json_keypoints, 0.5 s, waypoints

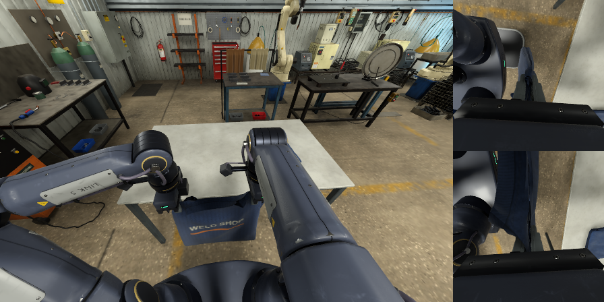R 287 -117 1179, 0 -1 -100, 100 1 0, 8. L 286 115 1179, 0 -1 -100, 100 1 0, 10. Base. Camera 53 -6 1608, 73 -8 -68, -10 -99 0
{"right": {"points": [287.6, -115.5, 1298.6, 273.3, -116.8, 1178.7, 301.1, -116.4, 1178.6]}, "left": {"points": [285.9, 115.6, 1298.7, 301.1, 115.0, 1178.8, 271.4, 114.7, 1178.7]}, "base": [0.0, 0.0, 0.000]}

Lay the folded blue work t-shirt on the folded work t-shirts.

{"right": {"points": [288.2, -116.5, 1298.6, 274.3, -117.6, 1178.7, 300.7, -117.3, 1178.5]}, "left": {"points": [286.6, 114.6, 1299.0, 300.7, 114.2, 1179.0, 272.5, 113.9, 1179.0]}, "base": [95.1, -107.4, 0.019]}
